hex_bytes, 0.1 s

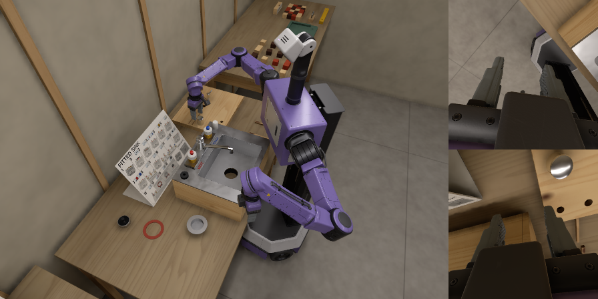R -155 1141 1250, 0 100 0, 49 0 87, 54. L 94 996 547, 0 100 0, -20 0 98, 51. Base. Camera 1323, 0 76 65, 100 0 0

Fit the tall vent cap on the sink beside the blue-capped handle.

8618C08A67F88048106BC800800800800800800752800800800
